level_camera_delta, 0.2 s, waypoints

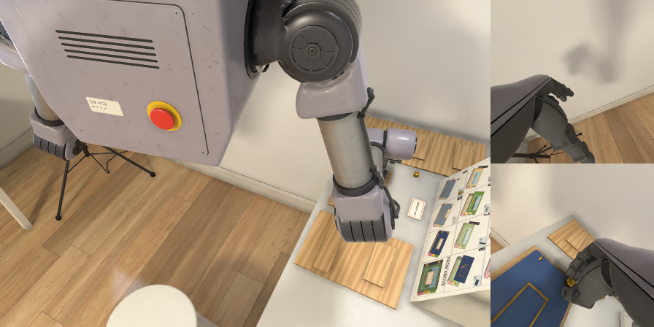R 366 836 753, 1 100 -1, 33 1 94, 20, tips 15 30 124, 22 64 125, 5 64 125, -11 40 66, -27 38 59. L -374 726 1042, 0 100 0, -29 0 -96, 96, tips 15 12 123, 26 -105 124, 5 -106 125, -16 -106 122, -40 -102 103. Base. Camera 1619, -4 73 69, 100 5 0

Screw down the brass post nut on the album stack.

R501499501500447501499t499500500i500500500m500499500r500501499l500500500 L500500500 B499500500
